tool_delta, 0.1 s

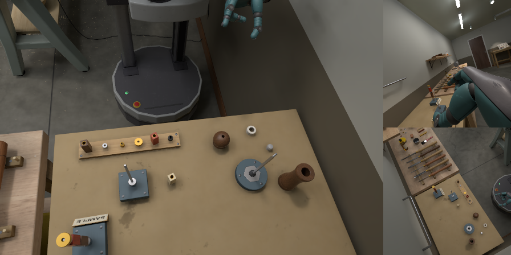R 165 412 487, -12 39 -91, -95 -33 -1, 43, tips 15 5 122, 15 90 122, 6 36 87, -9 32 78, -18 32 71. Base. Camera 1616, 10 89 44, 99 -11 0

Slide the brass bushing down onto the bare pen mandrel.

R486529544509496500490t500509500i500495501m500500500r500500499l500500500 B500500500
